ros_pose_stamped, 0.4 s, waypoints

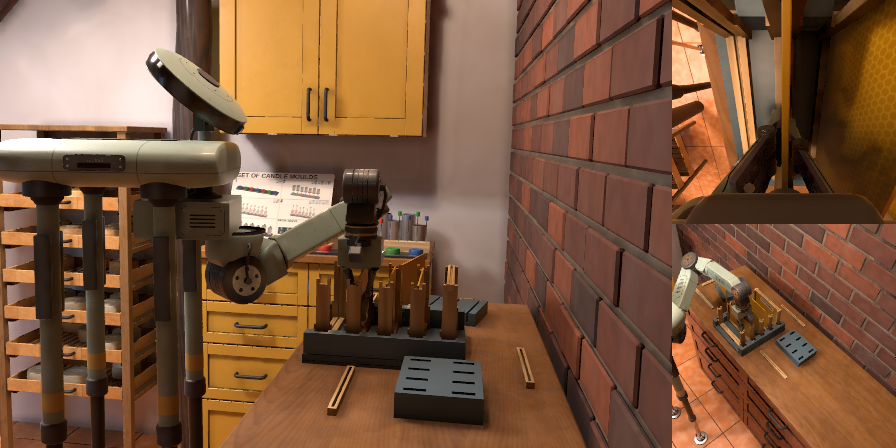R 496 -200 74, 1 0 -100, 98 -18 0, 2. Base. Camera 439 -1553 411, 1 99 -12, 100 0 2
pose: {position: {x: 0.4962, y: -0.2000, z: 0.0737}, orientation: {x: 0.767, y: 0.642, z: 0.003, w: 0.000}}
gripper: {position: 0.0020}
base: {forward: 0.0000, left: 0.0000, turn_left: 0.000}

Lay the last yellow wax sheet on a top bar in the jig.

pose: {position: {x: 0.4961, y: -0.2000, z: 0.0736}, orientation: {x: 0.767, y: 0.642, z: 0.003, w: 0.000}}
gripper: {position: 0.0190}
base: {forward: -0.0001, left: -0.0001, turn_left: 0.000}
